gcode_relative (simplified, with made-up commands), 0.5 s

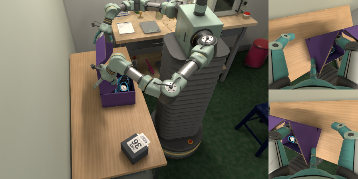R 621 -171 1135, 41 41 -82, -23 -82 -52, 110, tips 0 -63 146, 55 32 147, -54 32 147. L 625 189 1135, 39 -42 -82, 20 -83 52, 110, tips 0 62 146, 55 -32 147, -55 -32 146. Base. Camera 563 1059 1941, -10 -68 -72, -99 15 -1

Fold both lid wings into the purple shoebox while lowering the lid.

T1 G91 G1 X-4.0 Y0.8 Z0.3 A27.0 B-5.1 C3.5 S110.1
T2 G91 G1 X-4.3 Y-0.5 Z1.3 A-27.0 B-4.3 C-3.5 S109.8
T2 M100 (thumb) 0.0 1.1 0.2
T2 M100 (middle) -0.4 1.2 0.0
